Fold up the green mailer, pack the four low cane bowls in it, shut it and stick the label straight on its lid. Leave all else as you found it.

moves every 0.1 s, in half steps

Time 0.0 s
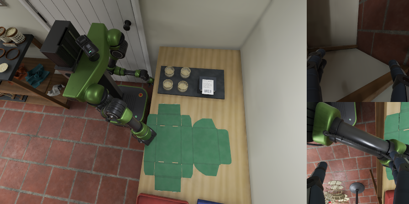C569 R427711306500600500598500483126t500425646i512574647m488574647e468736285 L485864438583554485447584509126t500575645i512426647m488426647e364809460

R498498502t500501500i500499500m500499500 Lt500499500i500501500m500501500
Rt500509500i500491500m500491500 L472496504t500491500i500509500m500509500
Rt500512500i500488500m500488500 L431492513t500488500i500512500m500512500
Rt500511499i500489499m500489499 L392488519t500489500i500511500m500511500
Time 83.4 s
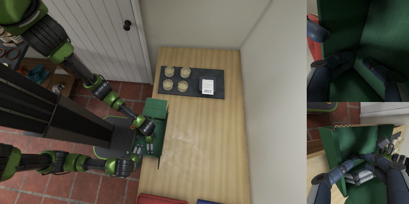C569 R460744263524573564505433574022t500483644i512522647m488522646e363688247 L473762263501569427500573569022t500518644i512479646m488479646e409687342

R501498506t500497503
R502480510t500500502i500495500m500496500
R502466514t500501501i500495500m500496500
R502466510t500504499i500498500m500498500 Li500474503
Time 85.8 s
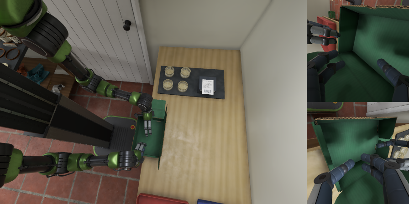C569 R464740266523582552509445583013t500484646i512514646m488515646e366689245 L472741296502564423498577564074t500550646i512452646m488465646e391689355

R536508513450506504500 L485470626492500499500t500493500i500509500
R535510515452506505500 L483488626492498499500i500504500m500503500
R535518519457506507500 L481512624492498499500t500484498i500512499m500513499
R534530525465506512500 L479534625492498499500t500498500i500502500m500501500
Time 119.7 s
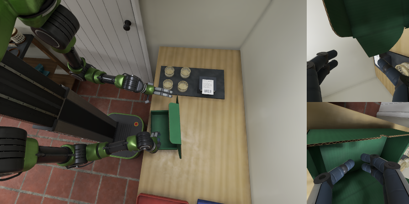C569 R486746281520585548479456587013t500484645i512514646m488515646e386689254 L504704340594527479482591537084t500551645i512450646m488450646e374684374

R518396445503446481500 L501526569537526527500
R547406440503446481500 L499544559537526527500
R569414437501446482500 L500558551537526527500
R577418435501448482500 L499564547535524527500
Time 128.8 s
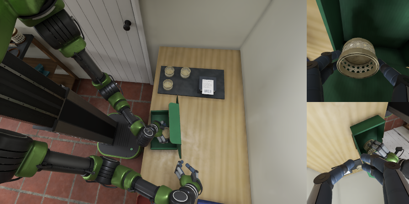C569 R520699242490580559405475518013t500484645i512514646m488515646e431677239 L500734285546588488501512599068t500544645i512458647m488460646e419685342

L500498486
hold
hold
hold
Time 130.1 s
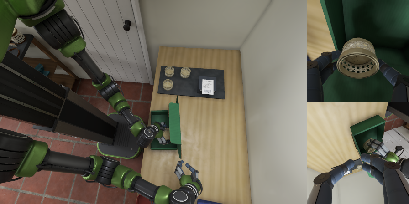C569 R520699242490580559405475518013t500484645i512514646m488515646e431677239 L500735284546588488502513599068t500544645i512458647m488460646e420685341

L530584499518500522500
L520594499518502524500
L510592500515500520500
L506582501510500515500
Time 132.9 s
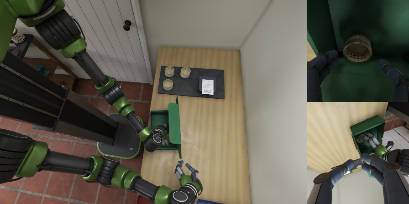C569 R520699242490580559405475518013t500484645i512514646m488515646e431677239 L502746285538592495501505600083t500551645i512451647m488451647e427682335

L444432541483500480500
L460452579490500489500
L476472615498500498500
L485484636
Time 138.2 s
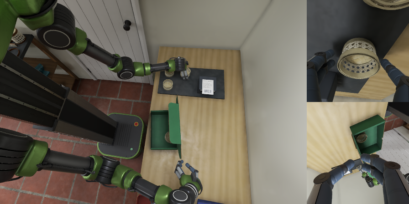C569 R520699243490580559405475518013t500484645i512514646m488515646e431677239 L541758408531595500500500600096t500557645i512444647m488444647e443680372

hold
L496498501t500494500i500504500m500505500
hold
Lt500494500i500504500m500505500
Lt500494500i500504500m500505500
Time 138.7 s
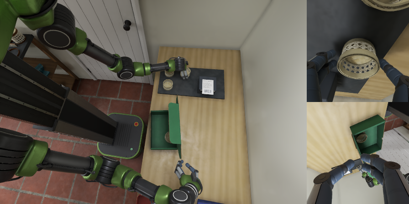C569 R520699243490580559405475518013t500484645i512514646m488515646e431677239 L541758408531595500500500600086t500551645i512448647m488449647e442680372

Lt500494500i500504500m500505500
Lt500494500i500504500m500505500
Lt500495500i500504500m500505500
Lt500495500i500505500m500505500
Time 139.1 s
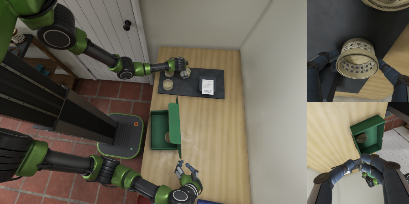C569 R520699243490580559405475518013t500484645i512514646m488515646e431677239 L541758408531595500500500600073t500544645i512453647m488455647e442680372

Lt500495500m500505500
Lt500495500i500505500m500505500
Lt500500501i500505500m500499500
Lt500496500i500503500m500503500
Lt500491499i500505500m500506500
Lt500487498i500507499m500509499
L498478500i500508499
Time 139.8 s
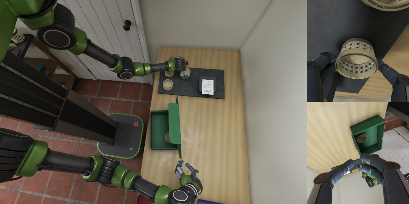C569 R520699243490580559405475518013t500484645i512514646m488515646e431677239 L541758408531595500500500600068t500541645i512455647m488457647e442680372

L494442501t500488498i500510499m500510499
L490404500t500489499
L484374501498500498500
L462382488497500496500
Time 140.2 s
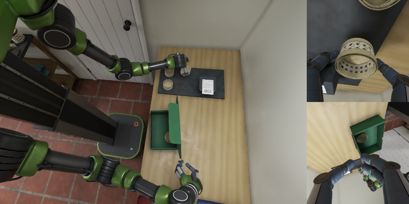C569 R520699243490580559405475518013t500484645i512514646m488515646e431677239 L540746408531595499500501600067t500541645i512455646m488457646e438682371

L430412466497502494500
L396450445495502495500
L378472432495500495500
L371482427495500495500
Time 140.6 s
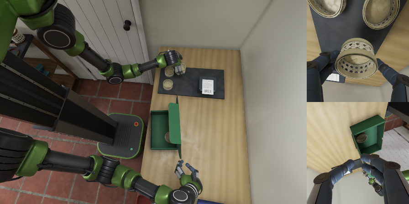C569 R520699243490580559405475518013t500484645i512514646m488515646e431677239 L526734401534594497501503600067t500541645i512455646m488457646e422687367

L369486425495500495500
L382488417495500495500
L400490404495500495500
L426496388
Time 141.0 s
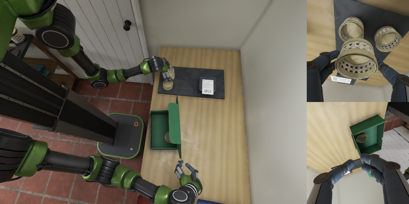C569 R520699243490580559405475518013t500484645i512514646m488515646e431677239 L506732388538593495501505600067t500541645i512455646m488457646e400689363

L446500373495500497500
L460502363495500495500
L465504358493500495500
L467504355493500495500
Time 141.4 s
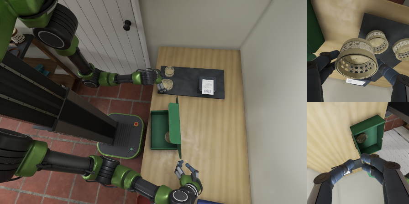C569 R520699242490580559405475518013t500484645i512514646m488515646e431677239 L498732366540591494501507600067t500541645i512455646m488457646e390688365

L469504355493500495500
L473504354495500495500
L479506355495502495500
L495506355495502495500
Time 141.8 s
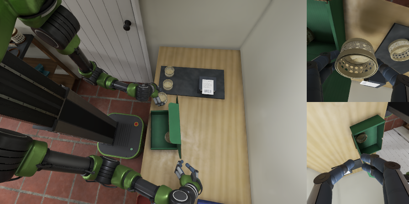C569 R520699243490580559405475518013t500484645i512514646m488515646e431677239 L493733342543590492501509600067t500541645i512455646m488457646e392689368

L516506358493502495500
L534506357
L542506358493500497500
L536504383495500497500
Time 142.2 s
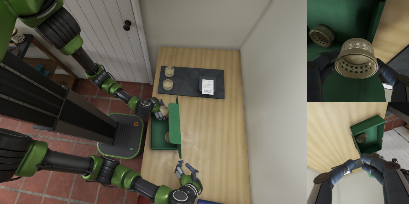C569 R520699242490580559405475518013t500484645i512514646m488515646e431677239 L497734319546588489501512599067t500541645i512455646m488457646e405689361

L521500426
hold
L501498494
hold
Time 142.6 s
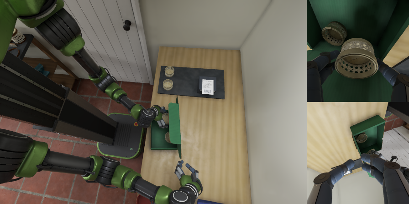C569 R520699242490580559405475518013t500484645i512514646m488515646e431677239 L500734309546588488501513599067t500541645i512455646m488457646e410689356

hold
hold
hold
hold
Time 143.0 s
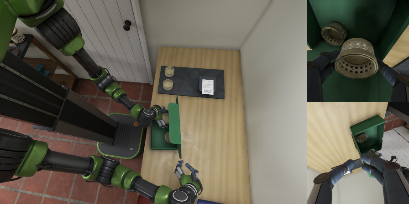C569 R520699242490580559405475518013t500484645i512514646m488515646e431677239 L500734309546588488501513599067t500541645i512455646m488457646e410689356

L498500502
hold
hold
L514528502505500507500
L528558500512500514500
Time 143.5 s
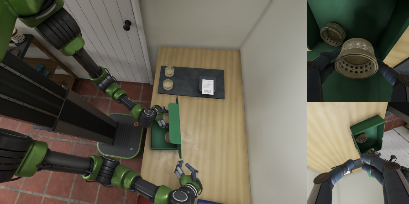C569 R520699242490580559405475518013t500484645i512514646m488515646e431677239 L501737310545589489501511599067t500541645i512455646m488457646e410689356

L530584499518500522500
L520594499518500524500
L510592500515500520500
L506584501510500515500
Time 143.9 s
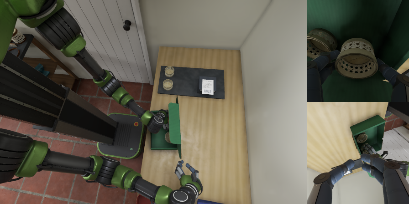C569 R521699242490580559405475518013t500484645i512514646m488515646e431677239 L505752309534594499500501600067t500541645i512455646m488457646e420687349

L508568501
L508550501
L508530501
hold
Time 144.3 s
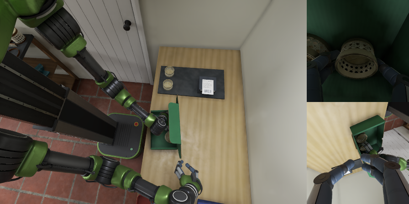C569 R520699242490580559405475518013t500484645i512514646m488515646e431677239 L506761309531595500500500600067t500541645i512455646m488457646e424685345

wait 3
Lt500494500i500505500m500505500
Lt500501500i500501500m500501500
Lt500501500i500498500m500498500
Lt500502500i500497500m500497500
Lt500503500i500496500m500496500
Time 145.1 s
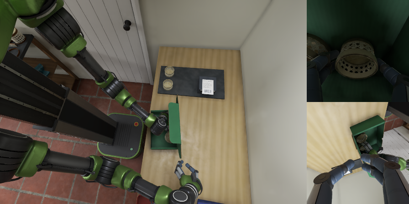C569 R520699242490580559405475518013t500484645i512514646m488515646e431677239 L507761309531595500500500600072t500543645i512453646m488455646e425685345

Lt500508500i500494500m500494500
Lt500509500i500496500
Lt500508500i500499500m500497500
Lt500505500i500501500
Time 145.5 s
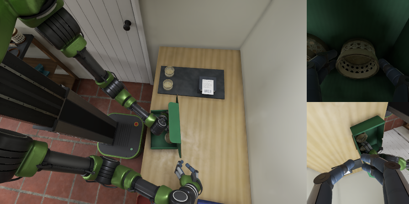C569 R520699242490580559405475518013t500484645i512514646m488515646e431677239 L507761309531595500500500600085t500552645i512449646m488450647e425685345

Lt500503500
L496482503t500501500
L494452501499500496500
L485426504497500492500t500498500
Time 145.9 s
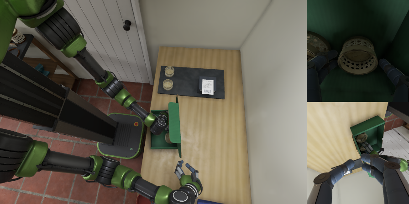C569 R520699242490580559405475518013t500484645i512514646m488515646e431677239 L506757309532595500500500600087t500554646i512450646m488450647e424685346

L469414509492500487500t500497500
L454416513487500482500
L442418517482500478500
L441430540485498482500
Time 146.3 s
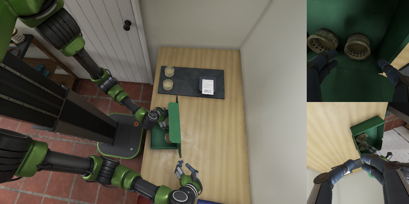C569 R520699242490580559405475518013t500484645i512514646m488515646e431677239 L499743311541591493501508600084t500551646i512450646m488450647e413688354

L454448578493496491500
L465464613500492502500
L474474634503490508500
L484482640506490509500
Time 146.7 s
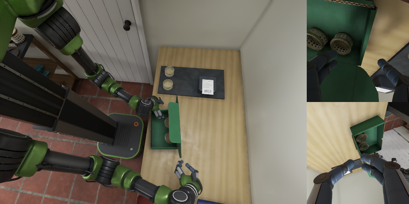C569 R520699242490580559405475518013t500484645i512514646m488515646e431677239 L494737329541591493497509600084t500551646i512450646m488450647e402689364

L496490642506490509500
L506498643507490509500
L510502642507488509500
L512502642507488507500
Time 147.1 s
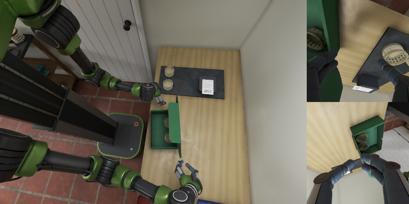C569 R520699242490580559405475518013t500484645i512514646m488515646e431677239 L495736349537593497492506599084t500551646i512450646m488450647e396689366

L512504642507490507500
L512504644507490509500
L512504644507490509500
L511502620507490507500
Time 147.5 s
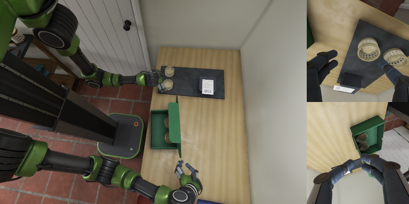C569 R520699242490580559405475518013t500484645i512514646m488515646e431677239 L497737376532595503485502599084t500551646i512450646m488450647e396689364

L508502576
hold
hold
hold
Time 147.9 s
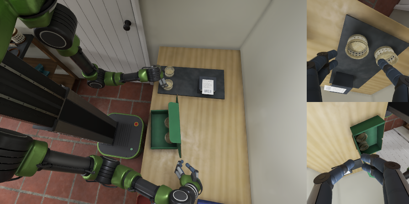C569 R520699243490580559405475518013t500484645i512514646m488515646e431677239 L498737383531595505483500599084t500551646i512450646m488450647e398689363

L498498500500500500500
hold
hold
L508522501t500504500i500496500m500496500
L516546501t500506500i500494500m500493500
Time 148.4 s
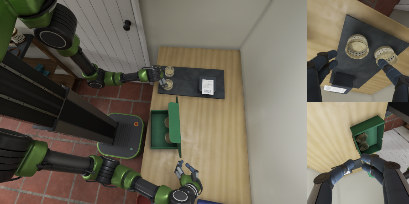C569 R520699243490580559405475518013t500484645i512514646m488515646e431677239 L499738383531595505483500599085t500552646i512449647m488450647e398689363

L525566502m500494500
L527570502
L523568503
L519562503
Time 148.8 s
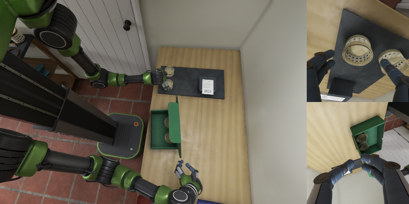C569 R520699243490580559405475518013t500484645i512514646m488515646e431677239 L503749383530595505483500599095t500557646i512444647m488444647e403689363

L515556504
L512550502
L508534501
hold
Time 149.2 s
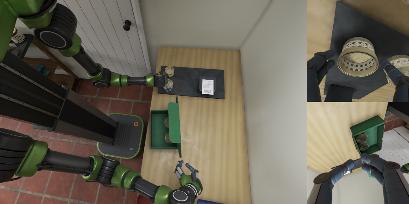C569 R520699243490580559405475518013t500484645i512514646m488515646e431677239 L506758383531595505483500599096t500557646i512444647m488444647e406689363

hold
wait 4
L496498501
hold
hold
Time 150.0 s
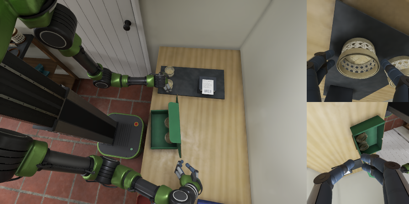C569 R520699243490580559405475518013t500484645i512514646m488515646e431677239 L506758383531595505483500599096t500557646i512444647m488444647e406689363

hold
Lt500496500i500504500m500504500
Lt500495500i500505500m500505500
Lt500495500i500505500m500505500
Lt500495500i500505500m500505500
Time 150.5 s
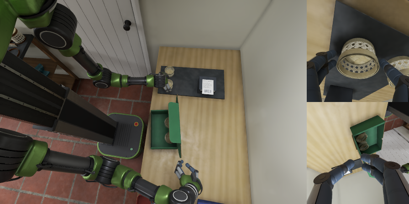C569 R520699243490580559405475518013t500484645i512514646m488515646e431677239 L506758383531595505483500599087t500552646i512449646m488448647e406689363

Lt500495500i500505500m500505500
Lt500495500i500505500m500505500
Lt500495500i500505500m500505500
Lt500495500i500505500m500505500
